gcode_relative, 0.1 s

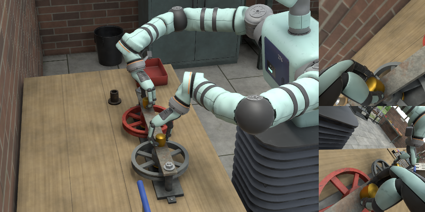R 515 -109 113, 0 -1 -100, -33 94 -1, 23, tips 12 21 104, 18 57 105, 2 57 105. L 517 111 113, -1 0 -100, -98 -18 1, 23, tips 14 -21 104, 18 -57 105, 2 -56 105. Base. Camera 767 1246 970, -18 -83 -53, -98 21 0

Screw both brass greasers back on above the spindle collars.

T1 G91 G1 X0.1 Y0.1 Z-0.5 A-0.2 B0.0 C-11.5 S8.1
T1 M100 (thumb) -0.5 -1.1 1.9
T1 M100 (index) 0.2 1.5 1.5
T2 G91 G1 X-0.2 Y-0.3 Z-0.3 A0.1 B-0.2 C-11.4 S8.0
T2 M100 (thumb) -0.1 0.9 1.4
